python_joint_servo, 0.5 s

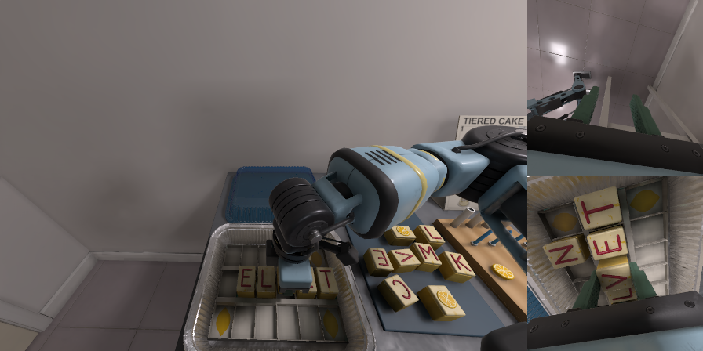R joints 127 31 -97 128 -89 84 18, 368 -93 58, 0 0 -100, -98 20 0, 45. L joints 124 85 -73 131 103 -104 -54, 354 382 159, 1 -1 -100, 98 -19 1, 50. Torso joints 342. Base. Head -10 38. Camera 220 -16 454, 77 -14 -62, -18 -98 0
right.servo_j([2.223, 0.546, -1.697, 2.241, -1.547, 1.462, 0.321])
right.gripper.move(0.045)
left.servo_j([2.156, 1.489, -1.267, 2.288, 1.798, -1.813, -0.937])
left.gripper.move(0.050)
torso.move(0.342)
base.move(0.000, 0.000, 0.000)
head.move(-0.182, 0.669)

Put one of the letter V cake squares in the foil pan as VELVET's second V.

right.servo_j([2.186, 0.543, -1.726, 2.237, -1.602, 1.443, 0.324])
right.gripper.move(0.055)
